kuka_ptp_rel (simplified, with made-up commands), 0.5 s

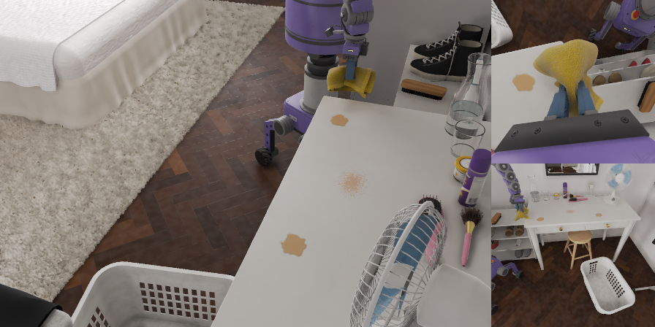R joints 32 16 9 25 -23 10 -55, 418 -313 856, 0 0 -100, -49 87 0, 20. Torso joints 105. Base. Camera 1352 -1473 1678, -62 46 -64, 63 78 -4

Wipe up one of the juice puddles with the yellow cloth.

GRIP(11.0)
